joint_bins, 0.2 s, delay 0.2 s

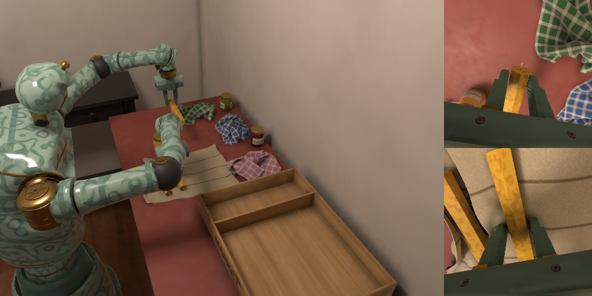R joints 110 9 -98 90 -117 100 -45, 506 14 16, 1 -1 -100, 100 8 1, 34. L joints 117 50 -88 82 141 -127 -12, 585 332 133, 0 0 -100, 100 0 0, 27. Torso joints 197. Base. Camera 308 -1020 906, 28 75 -60, 93 -35 -1

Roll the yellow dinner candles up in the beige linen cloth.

128 128 128 128 128 128 128 63 128 128 128 128 128 128 128 49 128 128 128 128
